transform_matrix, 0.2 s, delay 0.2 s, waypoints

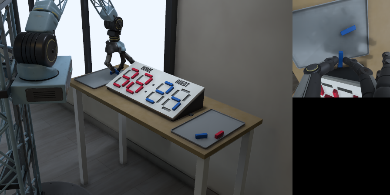R 398 589 68, 3 2 -100, 91 41 4, 11, tips 0 -20 176, 30 120 161, 0 14 178, -30 121 160. Base. Camera 331 -1405 822, 11 90 -43, 99 -12 1
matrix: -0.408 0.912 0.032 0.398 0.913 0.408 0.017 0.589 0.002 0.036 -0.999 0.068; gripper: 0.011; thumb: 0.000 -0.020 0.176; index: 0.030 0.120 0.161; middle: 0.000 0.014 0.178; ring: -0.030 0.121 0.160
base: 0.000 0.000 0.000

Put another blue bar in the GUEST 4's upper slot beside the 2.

matrix: -0.136 0.987 0.081 0.432 0.990 0.132 0.048 0.520 0.037 0.087 -0.996 0.194; gripper: 0.000; thumb: 0.000 -0.016 0.175; index: 0.030 0.115 0.164; middle: 0.000 0.009 0.177; ring: -0.030 0.114 0.166
base: 0.000 0.000 0.001
